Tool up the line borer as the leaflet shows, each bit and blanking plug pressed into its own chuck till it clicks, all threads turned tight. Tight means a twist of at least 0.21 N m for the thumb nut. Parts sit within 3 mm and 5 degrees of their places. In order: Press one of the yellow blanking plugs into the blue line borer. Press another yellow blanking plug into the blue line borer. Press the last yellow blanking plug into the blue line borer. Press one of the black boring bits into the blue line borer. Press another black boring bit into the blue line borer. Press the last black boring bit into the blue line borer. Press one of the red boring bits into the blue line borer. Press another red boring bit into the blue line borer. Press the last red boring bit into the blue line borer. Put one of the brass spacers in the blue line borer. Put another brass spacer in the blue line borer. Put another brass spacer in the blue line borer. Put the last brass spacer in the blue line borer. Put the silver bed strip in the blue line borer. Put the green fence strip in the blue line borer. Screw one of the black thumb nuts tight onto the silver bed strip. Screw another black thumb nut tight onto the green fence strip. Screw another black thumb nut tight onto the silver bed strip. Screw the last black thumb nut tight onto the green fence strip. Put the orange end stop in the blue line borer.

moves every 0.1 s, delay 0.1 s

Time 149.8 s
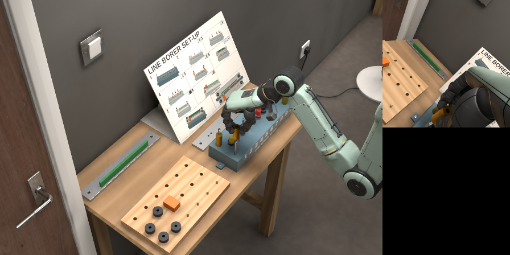C547 R534811536497600500408497539011t519541648i531571650m508571650r487552568e620800481

R500505500
R500505500
R500505500
R500504500
R500502500
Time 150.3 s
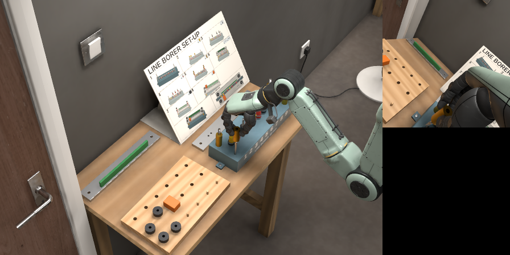C547 R534813536496600500408497539011t519541648i531571650m508571650r487552568e622800479

R500501500
R500500500
hold
R500501500
R500509500
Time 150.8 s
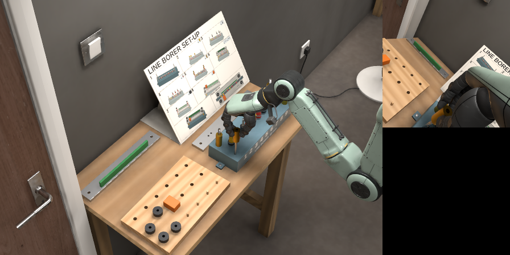C547 R534814536496600500408497539011t519541648i531571650m508571650r487552568e622800479

R500518500
R500524500
R500528500
R500524500
R500518500
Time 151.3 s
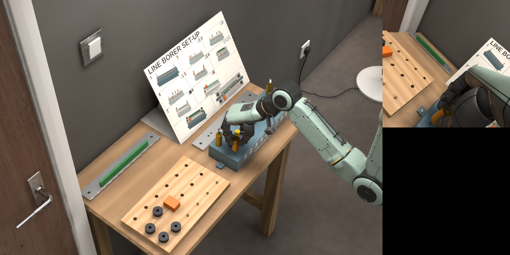C547 R534826536497600500408497538011t519541648i531570650m508571650r487552568e626800476

R500513500
R500510500
hold
R500501500
hold
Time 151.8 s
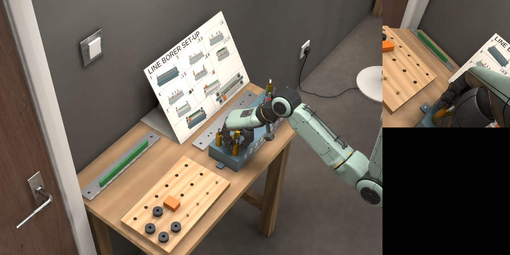C547 R534831536496600501408496539011t519541648i531570650m508571650r487552568e628800474

hold
Rt500506499i499496499m500498499
Rt500501500i500499500m500499500
Rt500499500i500501500m500501500
hold
R500500500t500499500i500501500m500501500
Ri500501500m500502500
Rt500495500i500506500m500505500r500500501
Rt500494500i499509499m500507500r500498505
R500500500t500496500i499506499m500504500r500499506
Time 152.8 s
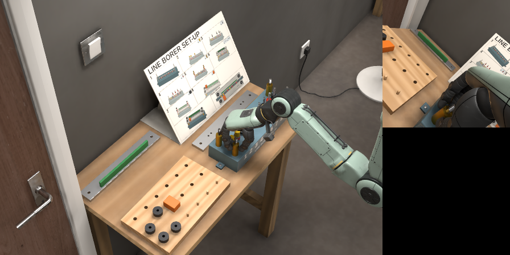C547 R534831536496600501408496539018t519537649i532574651m508575650r487552568e628800474

Rr500499506
R500495500t501499500m500501500r500499506
R500485500t501496500i500504500m500505500r500498505
R500475500t500492500i500507500m500508500r500498504
R499468501t500490500i500510500m500510500
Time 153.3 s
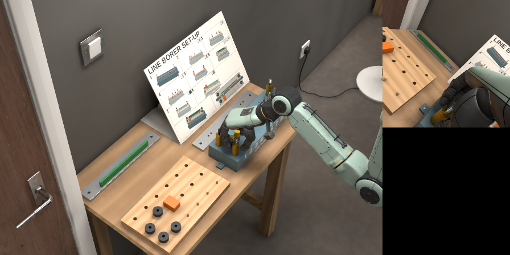C547 R534828536496600501408496539029t520532649i531580650m508580650r487549578e627800475

R498470502499501500500t500489500i500511500m500511500
R495481504500504500500t500492500
R492490506501508500500
R490495506502512501500
R489498508502516501500
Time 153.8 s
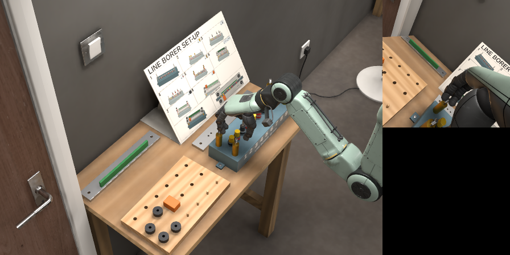C547 R532815537496600501411496545056t519519649i531594650m508594650r487548579e622800479

R488500509502517501500
R486501510503517501500
R486501511503517501500
R486500511503517501500
R486500510503517501500
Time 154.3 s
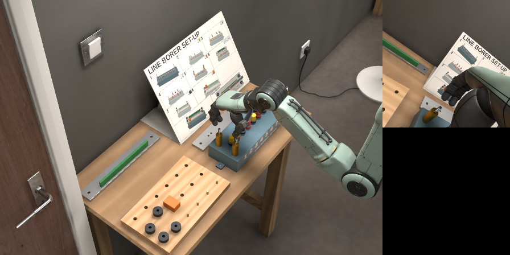C547 R525815543495600507430492570057t519518649i531594650m508594650r487548579e618800481

R486500510503517501500
R487501509503517501500
R487501509503517501500
R487502509503517501500
R489503508503517501500
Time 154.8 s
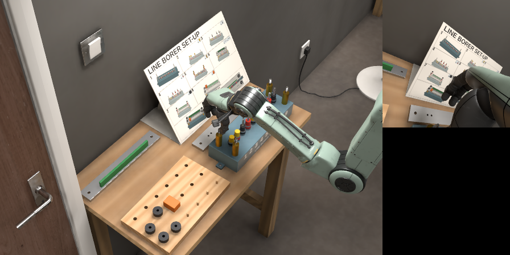C547 R517816549497599513457487589057t519518649i531594650m508594650r487548579e608798485

R489503507503517501500
R489504507503517500500
R490505507503517500500
R490505507503517501500
R491505507503517501500
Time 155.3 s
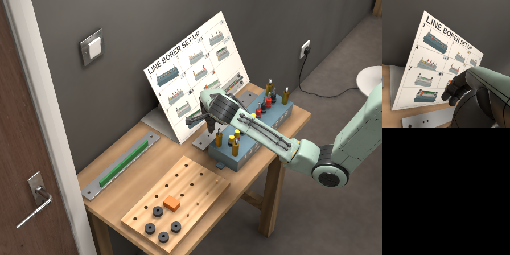C547 R511818553501598519489481598057t519518649i531594650m508594650r487548579e596795487

R492506506502517501500
R492507505502517501500
R491509506502514500500
R488515508502508500500
R487524510
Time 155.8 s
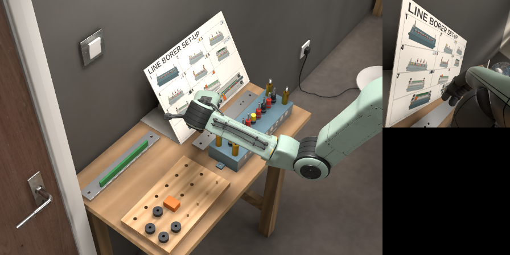C547 R507822557506597523521477595057t519518649i531594650m508594650r487548579e582790490

R488537511
R490545508
R494544504
R498536501
R500525500
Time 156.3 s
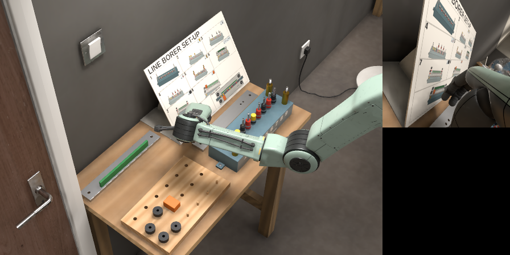C547 R501842561507597524523476594057t519518649i531594650m508594650r487548579e576787493

R500514500
R500505500
hold
hold
R504500503
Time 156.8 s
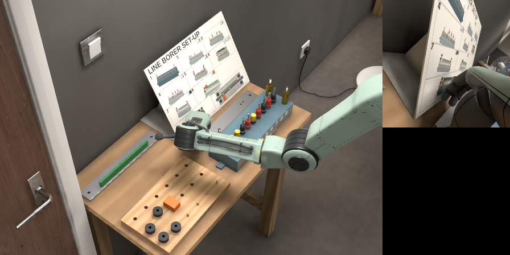C547 R501849561506597524523476594057t519518649i531594650m508594650r487548579e575786493

R509500507499500501500
R513500512
R516500517500500500500
R518500521
R520501523t499503499
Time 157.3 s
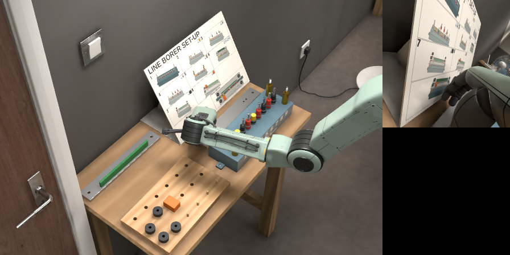C547 R506849567505597523523477595060t520515649i531594650m508594650r487548579e580788494

R521501524t499504499
R522500525t498505499
R522500525t498505500
R521501524t498505500
R521501524
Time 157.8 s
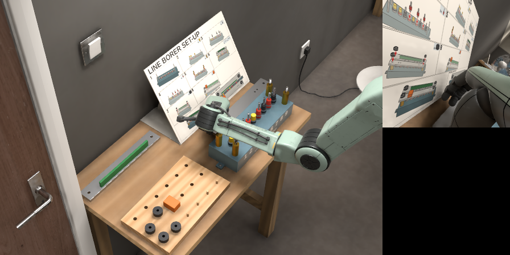C547 R518849581505597522523477595059t520516648i531594650m508594650r487548579e587791497

R521500524t498505500
R521500524
R520501523
R518501521t499504500
R516500518
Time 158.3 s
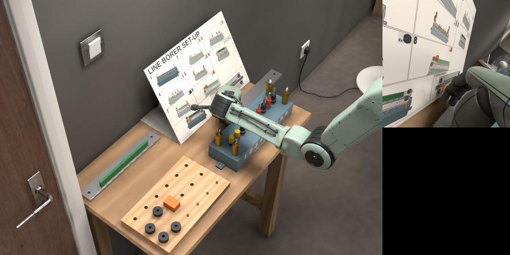C547 R528849594505597522523477595057t519518649i531594650m508594650r487548579e592792501

R512500513
R507500508
hold
R499500499t499501500
Rt500501500
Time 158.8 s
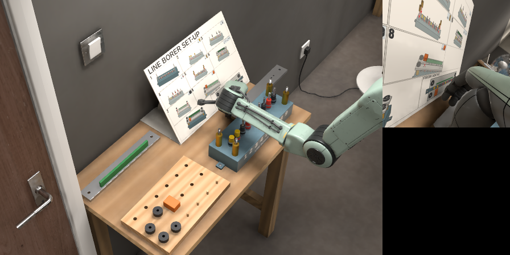C547 R533849599505597523523477595055t519520649i531594650m508594650r487548579e594792502

Rt500499500
Rt501498500
hold
R500498500t501498500
R500489500
R500478501
R504468504
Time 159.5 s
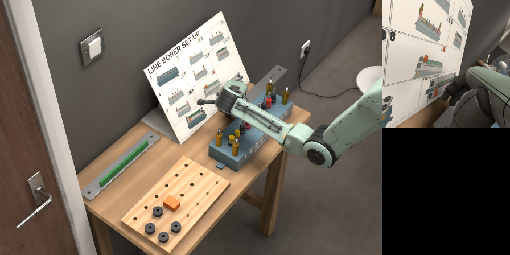C547 R533847599505597523523476594057t520518649i531594650m508594650r487548579e594792502

R508463507
R510469509
R511480510499499499500
R509489509498492499500
R508493508497486499500
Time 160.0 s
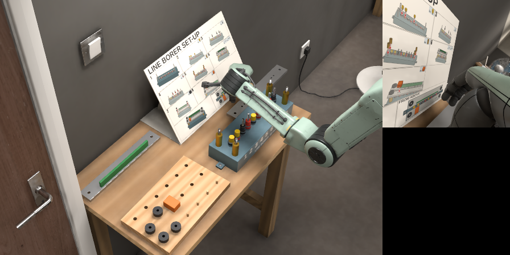C547 R537831602505597522522477595057t520518649i531594650m508594650r487548579e595792503

R509494508497484499500
R509494509497483499500
R509496509497483499500
R510497510497483499500
R512497511497483499500
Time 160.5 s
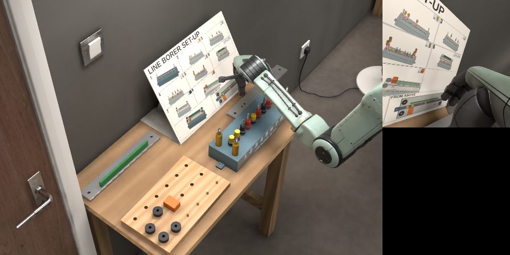C547 R541828607502598517492483598057t520518649i531594650m508594650r487548579e602794504

R513498512496483499500
R513499513496483499500
R514499514497483499500
R514500514497483499500
R514500514496484499500
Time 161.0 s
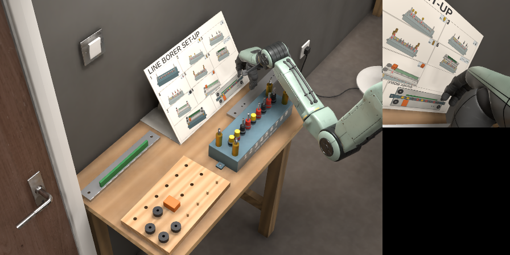C547 R548827614500599511459490591057t520518649i531594650m508594650r487548579e606793509

R514501513496484499500
R512501513497483499500
R510503511496483499500
R509504509496484499500
R509506508497486500500
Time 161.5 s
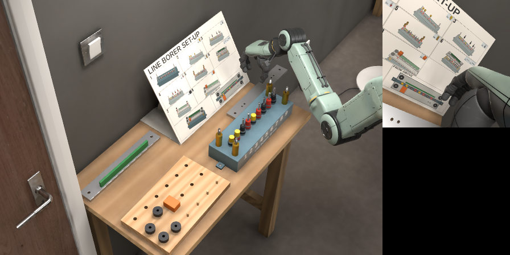C547 R554828621500600504432497573057t520518649i531594650m508594650r487548579e608789521

R509510508498489500500
R508522508
R507534508500499500500
R505540504
R502539501
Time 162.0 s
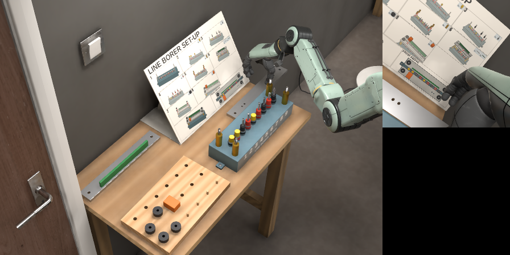C547 R559838625500600500420500561057t520518649i531594650m508594650r487548579e610785528

R500530499
R500518499
R500508500
hold
hold
